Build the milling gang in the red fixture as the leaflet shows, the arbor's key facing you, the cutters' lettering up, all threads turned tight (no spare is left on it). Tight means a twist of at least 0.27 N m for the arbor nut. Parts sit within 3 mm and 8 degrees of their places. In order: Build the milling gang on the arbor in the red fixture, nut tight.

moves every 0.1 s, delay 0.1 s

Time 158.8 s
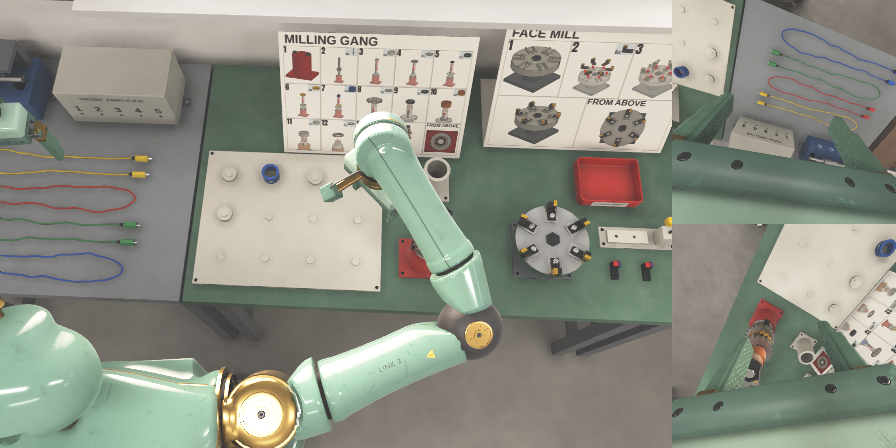C570 R512743352500600500434500575075e544715293 L367723367499600500400499496110e316677316

hold
hold
hold
hold
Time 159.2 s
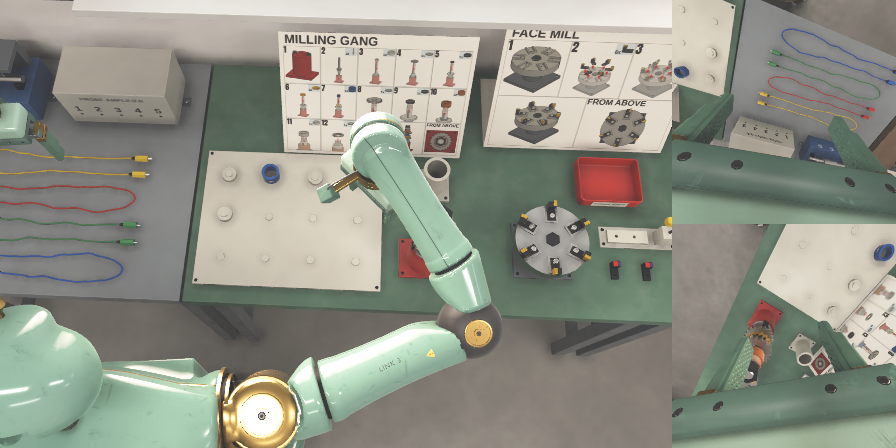C570 R512742352500600500434500575075e543714293 L367723367499600500400499496110e316677316

hold
hold
hold
hold
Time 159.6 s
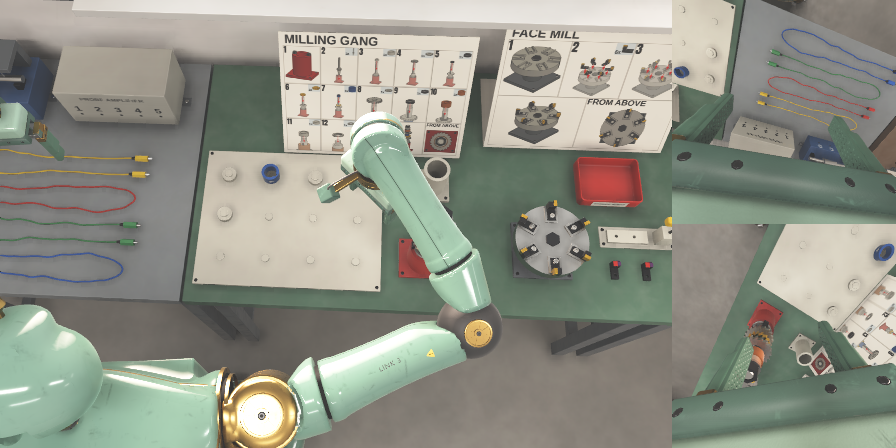C570 R512742352500600500434500575075e543715293 L367723367499600500400499496110e316677316

hold
hold
hold
hold
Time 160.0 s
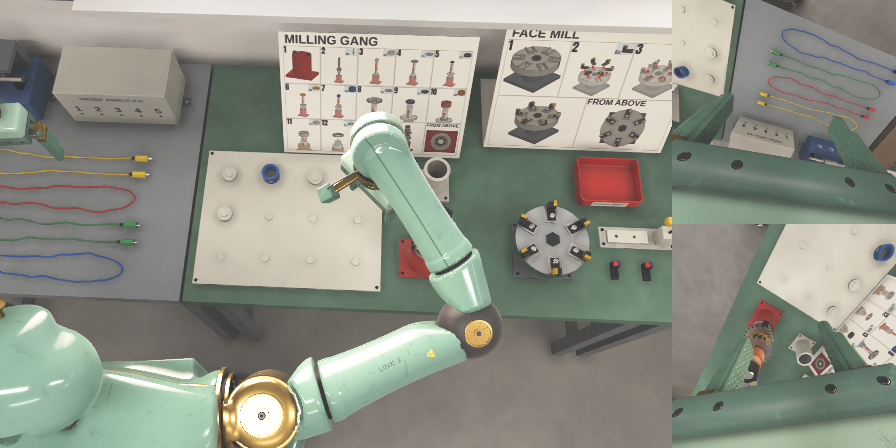C570 R512742352500600500434500575075e543715293 L367723367499600500400499496110e316677316

done
